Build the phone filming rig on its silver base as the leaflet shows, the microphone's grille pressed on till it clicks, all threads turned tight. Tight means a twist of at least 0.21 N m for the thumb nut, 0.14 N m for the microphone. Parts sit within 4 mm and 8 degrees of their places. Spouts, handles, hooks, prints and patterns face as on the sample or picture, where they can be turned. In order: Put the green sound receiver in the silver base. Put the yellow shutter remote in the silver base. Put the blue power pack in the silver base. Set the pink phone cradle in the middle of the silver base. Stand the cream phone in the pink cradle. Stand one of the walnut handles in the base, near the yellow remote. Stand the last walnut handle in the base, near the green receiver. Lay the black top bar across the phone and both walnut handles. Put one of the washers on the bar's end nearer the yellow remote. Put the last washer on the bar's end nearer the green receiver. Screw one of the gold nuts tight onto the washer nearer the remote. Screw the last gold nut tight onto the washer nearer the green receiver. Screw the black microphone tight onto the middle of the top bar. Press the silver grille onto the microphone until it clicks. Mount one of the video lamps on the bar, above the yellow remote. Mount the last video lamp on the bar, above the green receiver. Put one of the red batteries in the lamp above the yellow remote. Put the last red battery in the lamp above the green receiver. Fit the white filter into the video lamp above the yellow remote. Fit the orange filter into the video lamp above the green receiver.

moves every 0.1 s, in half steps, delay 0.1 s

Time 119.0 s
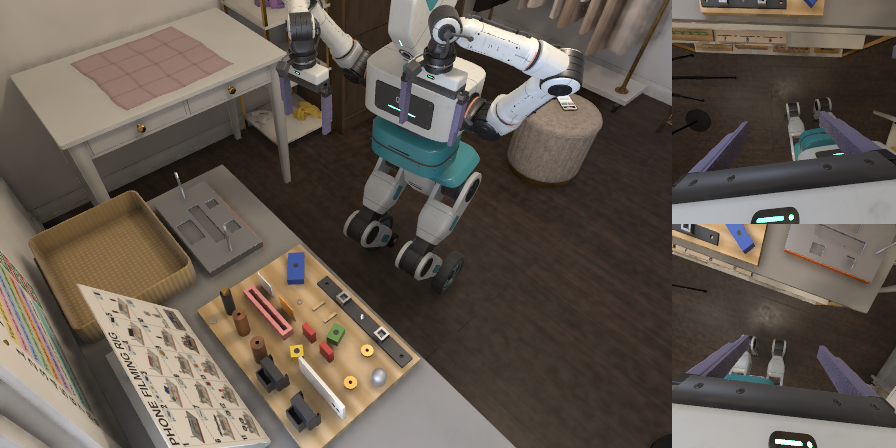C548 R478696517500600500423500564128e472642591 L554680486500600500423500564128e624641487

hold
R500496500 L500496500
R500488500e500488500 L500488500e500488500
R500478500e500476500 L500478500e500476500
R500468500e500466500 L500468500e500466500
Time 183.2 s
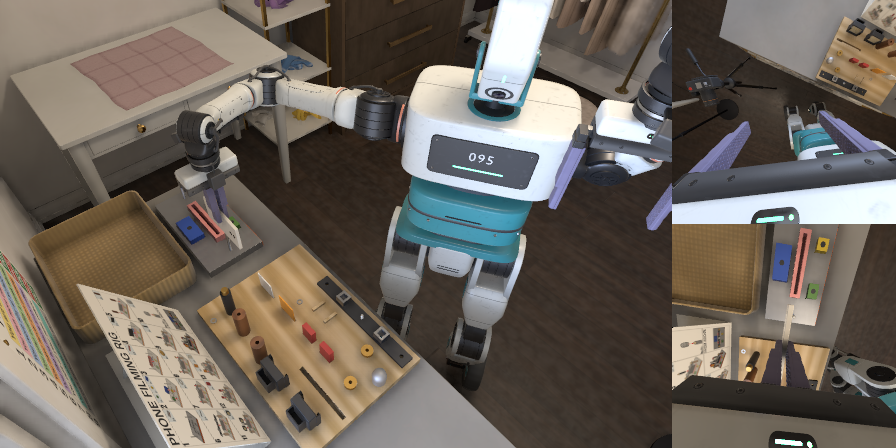C548 R425711449500600499576500565008e457663515 L599633372500600500405500531128e664593399

R442482584e525466537
R442490581e521464530
R447504574501502501500e518476521
R453518566
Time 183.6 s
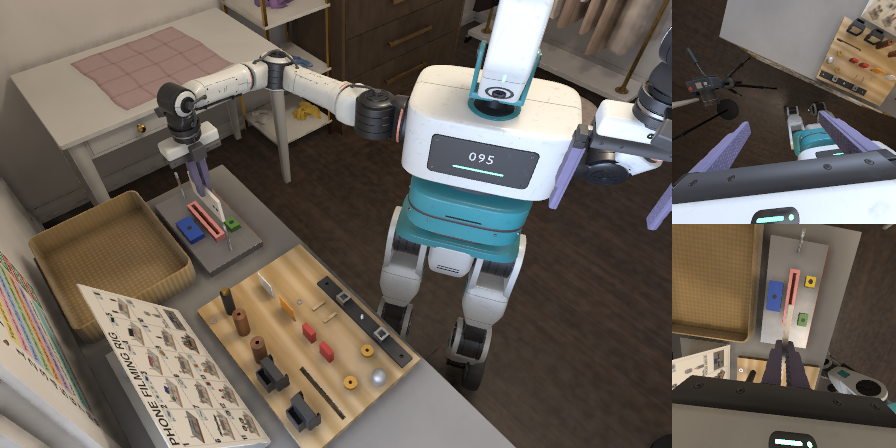C548 R414708465501600500576500565008e461657521 L600633372500600500405500531128e664593399

R463534553
R471544542
R480548531
R487548521
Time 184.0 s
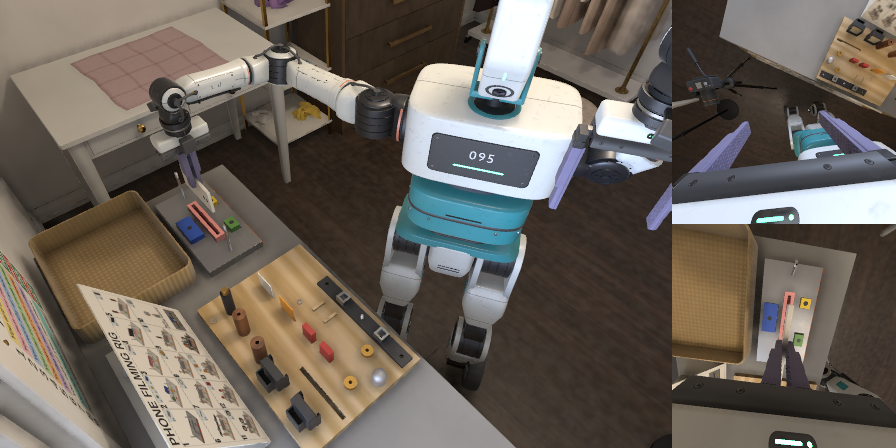C548 R404717478500600500576500564008e464656524 L600633372500600500405500531128e665593399

R491548514
R494546508
R496542504e500510500
R499538501e497510497
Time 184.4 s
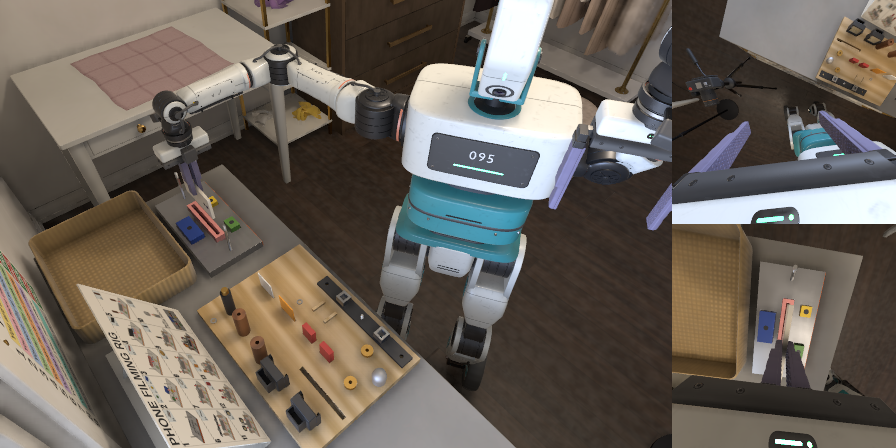C548 R402727481500600500576500564008e464657524 L600633372500600500405500531128e664593399

R500536500e500506497
R500534500e497504497
R500532500e496504496
R500528500e497504497
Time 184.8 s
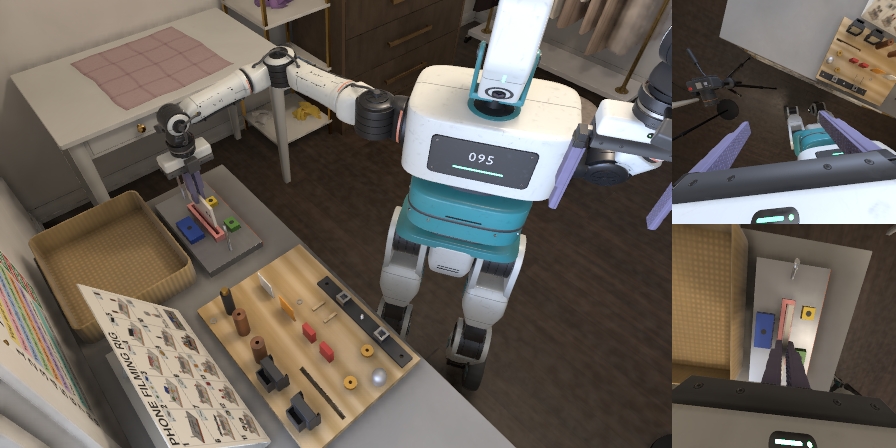C548 R402736481500600500577500564008e463658523 L600633372500600500405500531128e664594399

R500514500
hold
hold
hold
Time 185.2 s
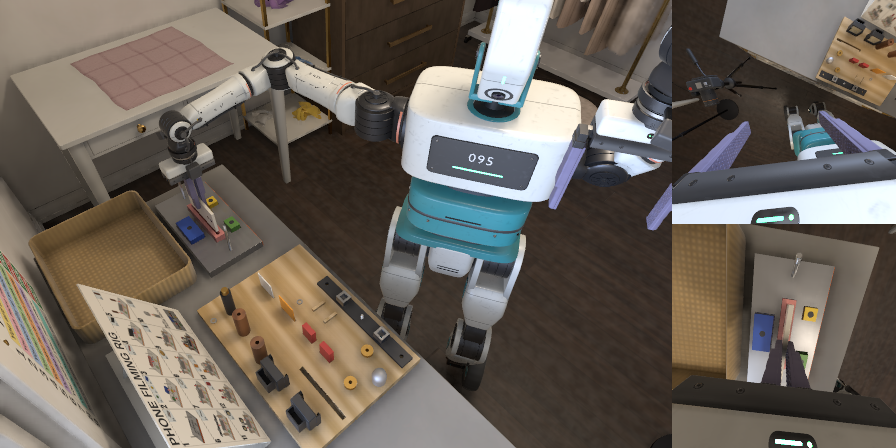C548 R402739481500600500576500564008e463658523 L600633372500600500405500531128e664594399

hold
R500500500
hold
hold
R500498500
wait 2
R500502500
R501506501
R501508501
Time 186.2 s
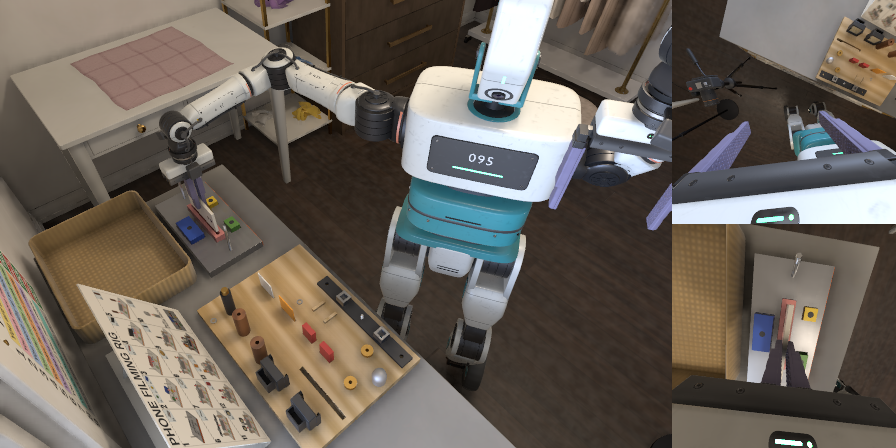C548 R402739481500600500576500564008e463658523 L600633372500600500405500531128e664594399

R500510500
R500510500
R501510499
R500508500
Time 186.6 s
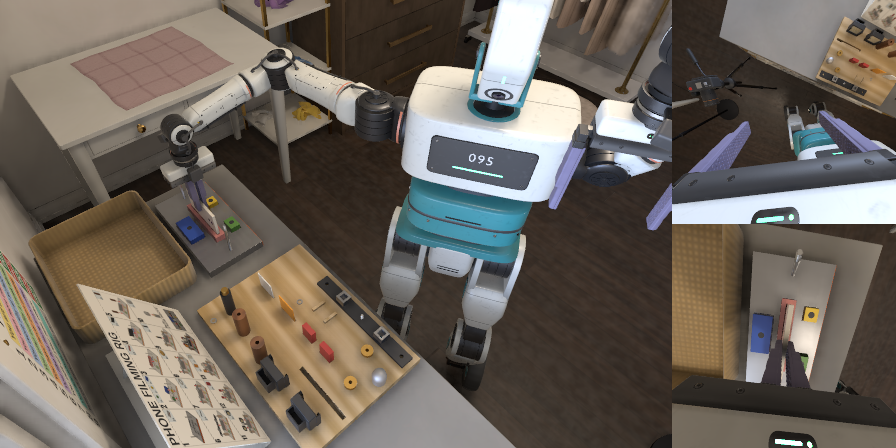C548 R402742481500600500577500564008e463658523 L600633372500600500405500531128e664594399

R500508500
R500508500
R500508500
R500508500
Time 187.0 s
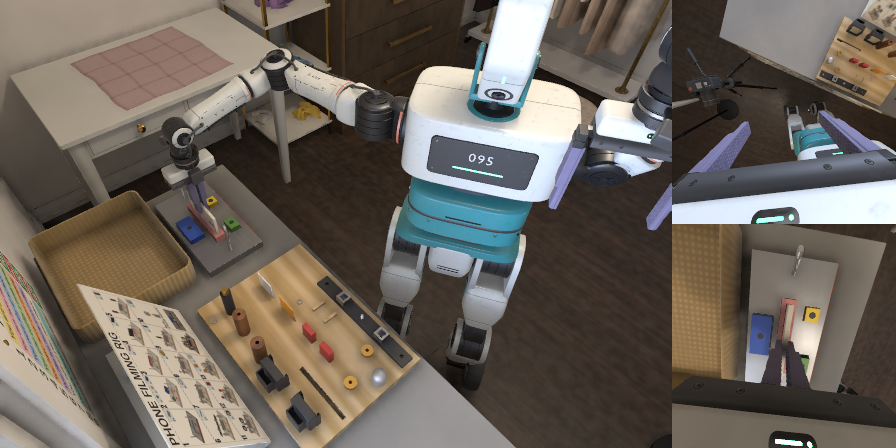C548 R402744481500600500576500564008e463659523 L600633372500600500405500531128e664594399

R500508500
hold
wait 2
R501500499500500500537
hold
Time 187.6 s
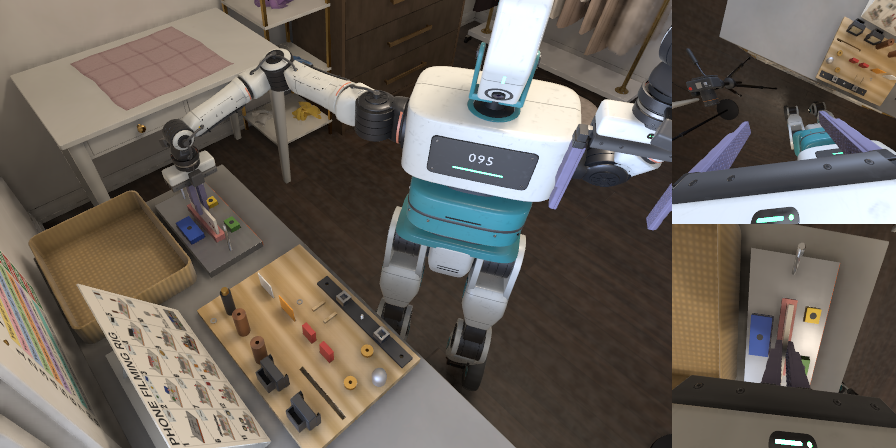C548 R402745481500600500577500564008e462659522 L600633372500600500405500531128e664594399

hold
hold
hold
hold
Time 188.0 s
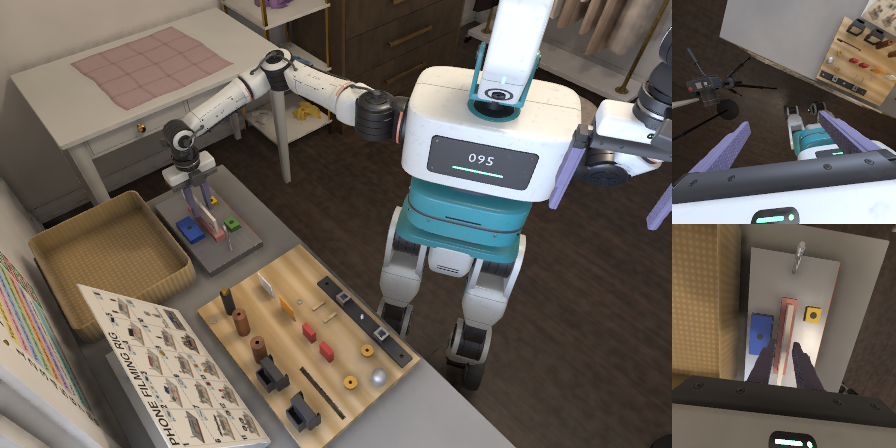C548 R402745481500600500576500564045e462659522 L600633372500600500405500531128e664594399

R499492501
R499478501
R500460500e506498506
R501444499e510500510
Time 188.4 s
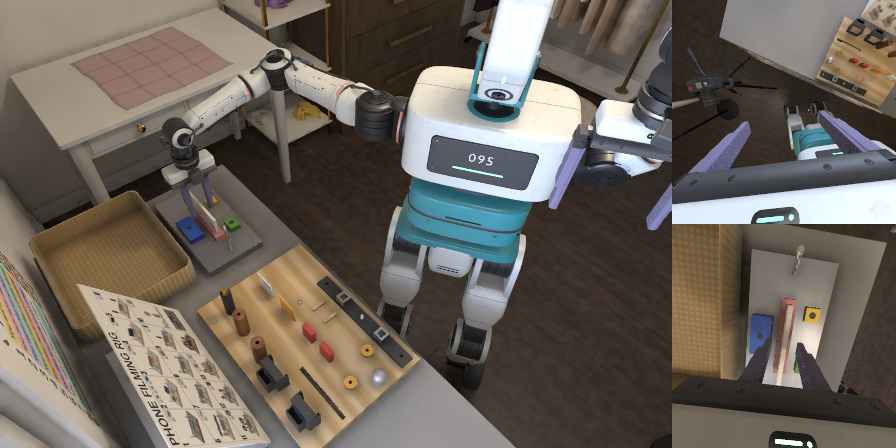C548 R402742481500600500577500564045e463658523 L600633372500600500405500531128e664594399

R506432486e507498507
R515424466
R523436444
R532462424
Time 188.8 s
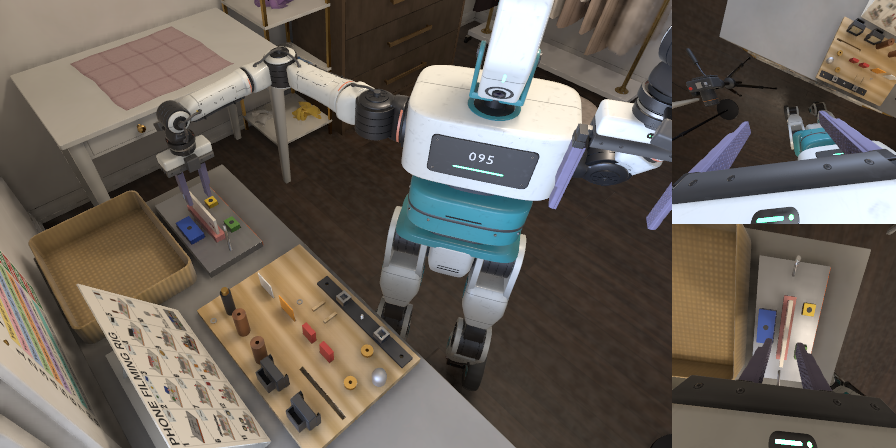C548 R404726476499600500577501564045e463657523 L600633372500600500405500531128e664593399

R539484411
R541496407
R541500407
R541500407e468504459
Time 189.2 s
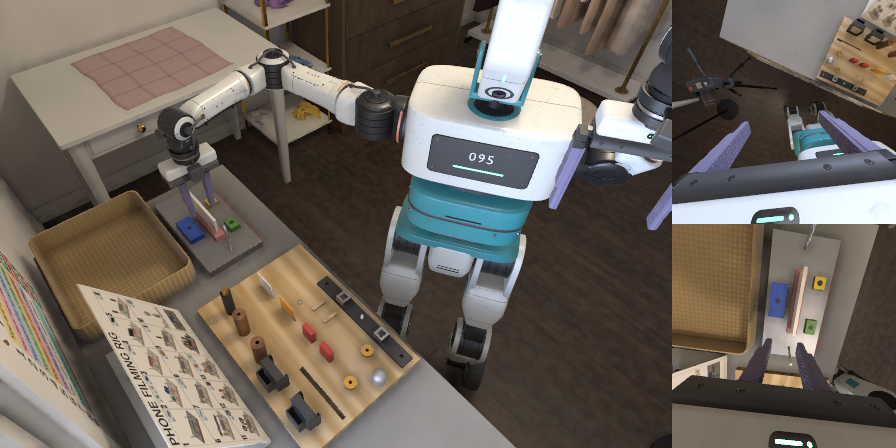C548 R413723457499600501577500564045e457656516 L600633372500600500405500531128e664593399

R541500407e468506453
R539500406e468504447
R539500406
R541500407
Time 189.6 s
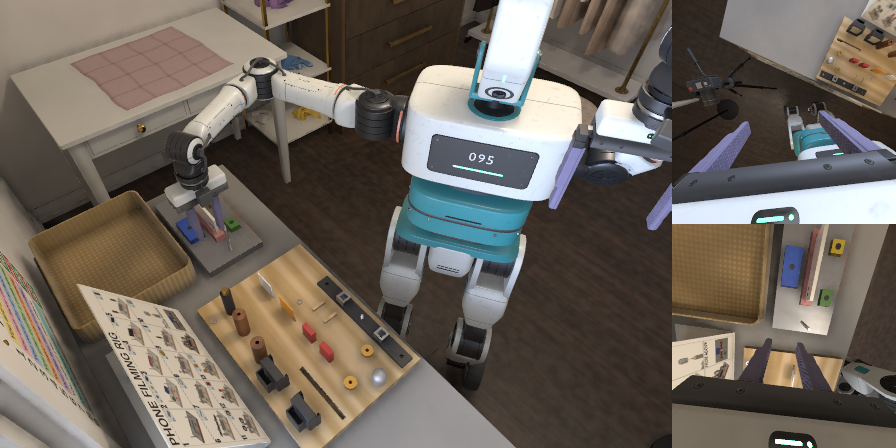C548 R422723436500600501577500564045e450657504 L600633372500600500405500531128e664594399

R541500407
R541498407
R541498407
R541500407
